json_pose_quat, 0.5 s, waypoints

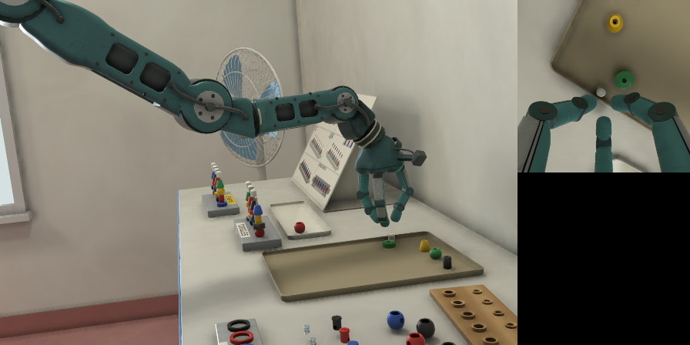R 696 64 835, 6 -1 -100, -100 5 -6, 20, tips 0 -18 153, 16 9 152, -16 9 152. Base. Camera 182 -1030 1163, 23 96 -18, 96 -25 -9
{"arm": {"position": [0.696, 0.064, 0.835], "rotation": [0.017, -0.689, 0.724, -0.022], "gripper": 0.020, "thumb": [0.000, -0.018, 0.153], "index": [0.016, 0.009, 0.152], "middle": [-0.016, 0.009, 0.152]}, "base": [0.000, 0.000, 0.000]}

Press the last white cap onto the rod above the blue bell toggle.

{"arm": {"position": [0.703, 0.060, 0.829], "rotation": [0.022, -0.691, 0.722, -0.029], "thumb": [0.000, -0.019, 0.153], "middle": [-0.015, 0.009, 0.152]}}
